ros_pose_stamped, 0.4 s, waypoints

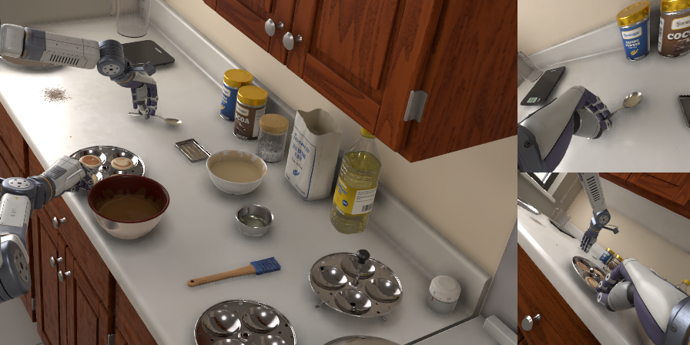R 283 306 27, 37 52 -77, 44 62 64, 0, tips 15 38 125, 21 51 126, 4 52 125, -13 50 123, -28 49 109. L 448 652 28, 18 -10 -98, -52 -85 -1, 4, tips 16 -38 124, 21 -58 125, 4 -56 125, -13 -53 121, -28 -53 110. Base. Camera 393 -1184 1073, 17 82 -55, 98 -12 12
right_pose: {position: {x: 0.2828, y: 0.3061, z: 0.0266}, orientation: {x: 0.285, y: 0.895, z: 0.326, w: 0.104}}
right_gripper: {position: 0.0000}
right_thumb: {thumb_x: 0.0151, thumb_y: 0.0375, thumb_z: 0.1245}
right_index: {index_x: 0.0214, index_y: 0.0511, index_z: 0.1258}
right_middle: {middle_x: 0.0039, middle_y: 0.0519, middle_z: 0.1245}
right_ring: {ring_x: -0.0134, ring_y: 0.0502, ring_z: 0.1226}
right_little: {little_x: -0.0276, little_y: 0.0492, little_z: 0.1094}
left_pose: {position: {x: 0.4476, y: 0.6521, z: 0.0279}, orientation: {x: 0.957, y: -0.272, z: 0.102, w: 0.024}}
left_gripper: {position: 0.0036}
left_thumb: {thumb_x: 0.0163, thumb_y: -0.0384, thumb_z: 0.1243}
left_index: {index_x: 0.0209, index_y: -0.0579, index_z: 0.1254}
left_middle: {middle_x: 0.0040, middle_y: -0.0560, middle_z: 0.1251}
left_ring: {ring_x: -0.0128, ring_y: -0.0533, ring_z: 0.1214}
left_little: {little_x: -0.0280, little_y: -0.0533, little_z: 0.1095}
base: {forward: 0.0000, left: 0.0000, turn_left: 0.000}

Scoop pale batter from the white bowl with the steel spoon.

right_pose: {position: {x: 0.2829, y: 0.3062, z: 0.0261}, orientation: {x: 0.285, y: 0.895, z: 0.326, w: 0.104}}
right_gripper: {position: 0.0003}
right_thumb: {thumb_x: 0.0161, thumb_y: 0.0497, thumb_z: 0.1204}
right_index: {index_x: 0.0201, index_y: 0.0459, index_z: 0.1240}
right_middle: {middle_x: 0.0040, middle_y: 0.0506, middle_z: 0.1240}
right_ring: {ring_x: -0.0124, ring_y: 0.0462, ring_z: 0.1206}
right_little: {little_x: -0.0276, little_y: 0.0491, little_z: 0.1094}
left_pose: {position: {x: 0.4476, y: 0.6520, z: 0.0555}, orientation: {x: 0.957, y: -0.271, z: 0.102, w: 0.025}}
left_gripper: {position: 0.0000}
left_thumb: {thumb_x: 0.0154, thumb_y: -0.0498, thumb_z: 0.1202}
left_index: {index_x: 0.0203, index_y: -0.0501, index_z: 0.1225}
left_middle: {middle_x: 0.0042, middle_y: -0.0525, middle_z: 0.1235}
left_ring: {ring_x: -0.0127, ring_y: -0.0528, ring_z: 0.1206}
left_little: {little_x: -0.0279, little_y: -0.0529, little_z: 0.1095}
